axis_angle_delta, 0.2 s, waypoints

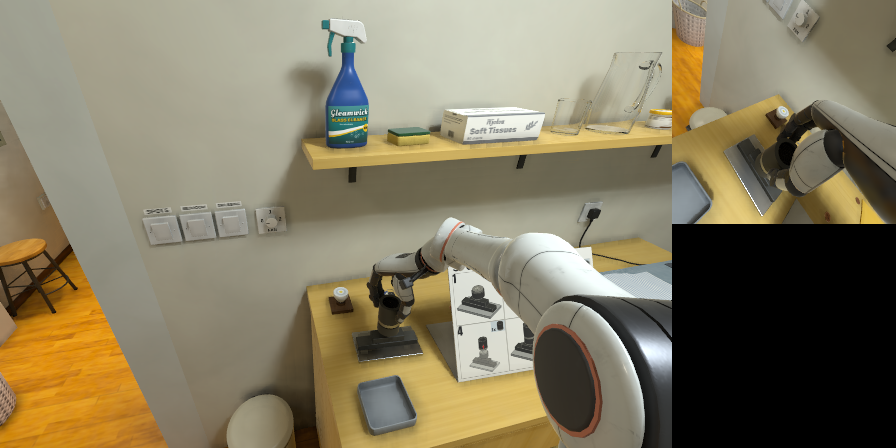R 650 161 1025, 1 -1 -100, 69 72 0, 51, tips 22 31 177, 34 103 178, 9 104 178, -15 61 79, -31 60 72. Base. Camera 31 176 1599, 86 18 -48, 20 -98 0

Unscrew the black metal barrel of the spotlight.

position: 0.1 -0.1 0.2; rotation: 0.03 0.01 1.00 16.5; gripper: 3.7; thumb: 0.0 1.4 -0.3; index: -0.1 -0.6 -0.1; middle: 0.0 -0.8 -0.2; ring: 0.0 0.1 0.0; little: 0.1 0.0 0.0
base: 0.0 0.0 0.0
